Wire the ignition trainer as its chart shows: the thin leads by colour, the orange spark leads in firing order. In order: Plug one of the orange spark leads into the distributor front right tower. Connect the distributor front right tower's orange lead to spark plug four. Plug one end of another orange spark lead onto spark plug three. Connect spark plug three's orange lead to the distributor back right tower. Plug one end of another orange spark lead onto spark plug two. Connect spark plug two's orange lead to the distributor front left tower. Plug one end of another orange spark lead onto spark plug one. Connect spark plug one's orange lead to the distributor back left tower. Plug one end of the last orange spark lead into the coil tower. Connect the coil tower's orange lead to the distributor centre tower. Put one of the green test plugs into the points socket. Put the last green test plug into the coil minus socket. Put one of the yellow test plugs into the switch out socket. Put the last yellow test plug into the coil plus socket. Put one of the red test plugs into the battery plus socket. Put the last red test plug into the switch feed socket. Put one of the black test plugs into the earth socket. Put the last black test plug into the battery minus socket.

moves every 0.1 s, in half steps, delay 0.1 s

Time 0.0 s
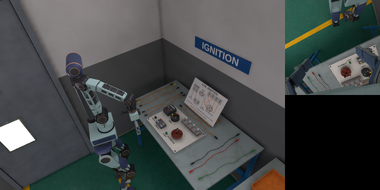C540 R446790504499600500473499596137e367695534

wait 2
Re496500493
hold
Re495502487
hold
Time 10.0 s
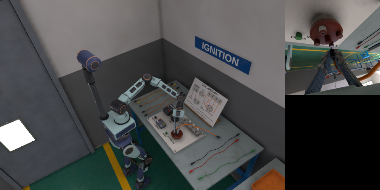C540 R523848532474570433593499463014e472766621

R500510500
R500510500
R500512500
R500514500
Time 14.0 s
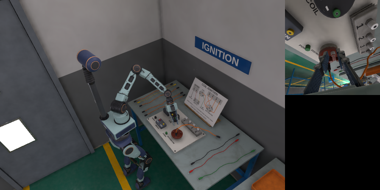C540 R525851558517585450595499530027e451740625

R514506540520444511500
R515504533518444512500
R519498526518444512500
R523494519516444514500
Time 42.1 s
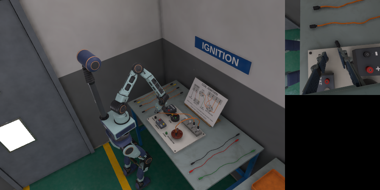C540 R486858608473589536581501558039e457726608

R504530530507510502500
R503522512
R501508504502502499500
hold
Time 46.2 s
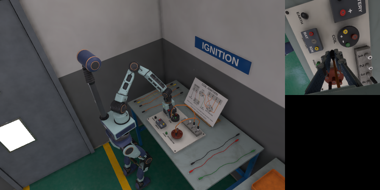C540 R515845572504600494588499547014e450725612

R552490391457500478500
R550496392459500478500
R542504406466500480500
R535512421471502485500
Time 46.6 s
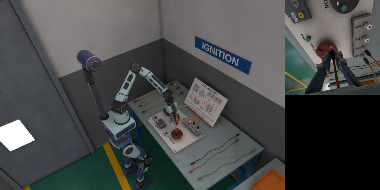C540 R525843552517593469588500548014e453733618

R523524446480500489500e526546514
R514530467488500493500e521534509
R504520484
R501506496498500499500
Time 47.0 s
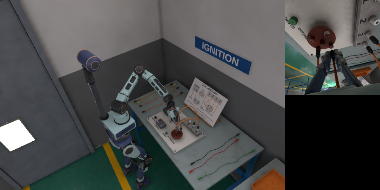C540 R532847537526584452588499547014e459741621

hold
hold
hold
hold
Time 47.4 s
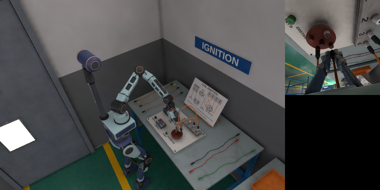C540 R532848536527583451588499547014e459742621

hold
R502498499507500504500
R502496499515500509500
R501498498517500508500
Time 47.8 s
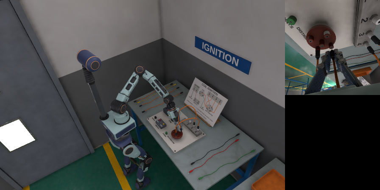C540 R532848537526584453588500547014e460741620

R501500498514500507500
R502500499509500504500
hold
R500500500
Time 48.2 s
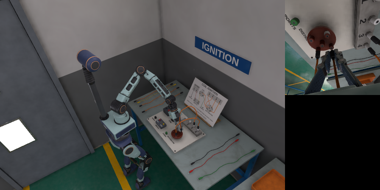C540 R533847536521590462588499547014e463736612

hold
R500502500
R500506500
R500508500501500502500
R500508500
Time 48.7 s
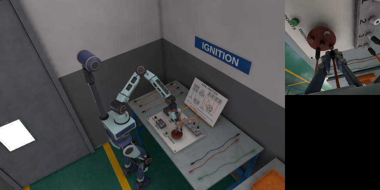C540 R532848536521590462588499547014e463736612

R499510498
R499510498
R500510500
R498512501
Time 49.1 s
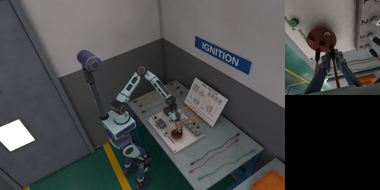C540 R533850536521590462588500547014e464737612

R498516501
R500518500
R501520502
R501524502
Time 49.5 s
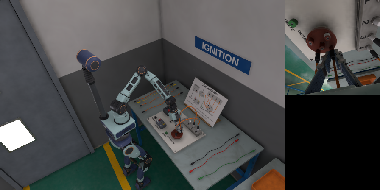C540 R532851536521590461588499547014e465738612

R500524500
R500526500
R501530502
R500502500
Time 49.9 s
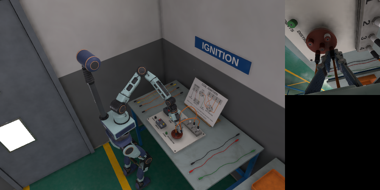C540 R532852536522590461588499547014e466738612

hold
hold
hold
R500502500500500500500
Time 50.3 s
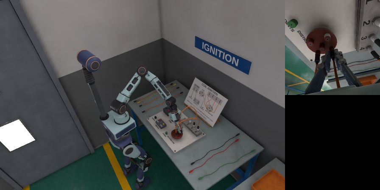C540 R533852536521590462588500547014e465738611

hold
hold
R498500501
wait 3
R498498501
hold
hold
R498498501500500500512
hold
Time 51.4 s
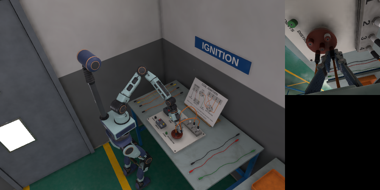C540 R533852536521590462588499547014e465737611

hold
hold
hold
hold
R493480512502498501500
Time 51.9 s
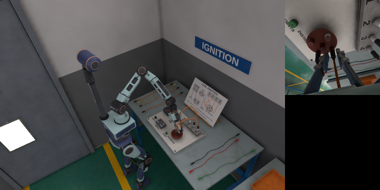C540 R532852536521590462588499547026e465737611

R481462530505494503500
R461456549510486506500
R445466566518478512500
R433486575523468519500
